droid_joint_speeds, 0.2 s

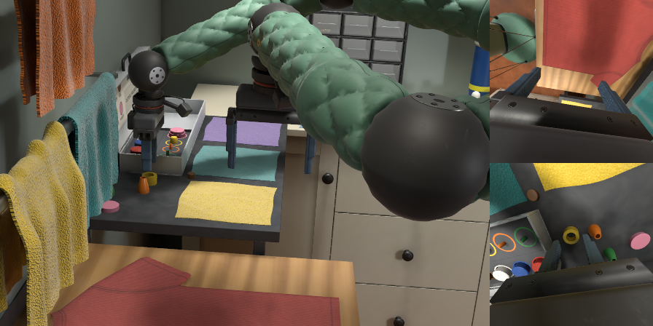R joints 97 39 -116 80 99 -70 38, 913 -297 53, 0 0 -100, 0 100 0, 43. L joints 99 50 -93 125 97 -90 -15, 620 162 251, 0 0 -100, 100 0 0, 110. Torso joints 679. Base. Camera 561 1331 708, 8 -93 -37, -99 -10 4

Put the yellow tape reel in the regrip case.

[-0.01, 0.01, 0.00, 0.01, -0.01, 0.01, 0.01, 0.61, 0.00, 0.00, 0.00, 0.00, 0.00, 0.00, 0.00, 0.00, 0.000, 0.000, 0.000, 0.00]
